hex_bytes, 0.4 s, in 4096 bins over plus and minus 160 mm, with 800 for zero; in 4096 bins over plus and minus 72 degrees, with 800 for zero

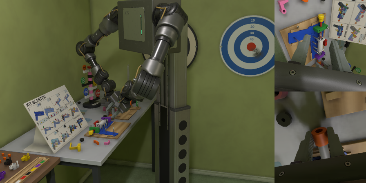R -195 685 2004, 1 100 4, 96 0 -28, 26. L -157 537 1629, -59 71 39, -59 -71 39, 37. Base. Camera 716, -1 25 97, 100 3 0

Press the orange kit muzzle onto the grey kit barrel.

7C57F77EC8057DF800D95800800800800800800A8D800800800
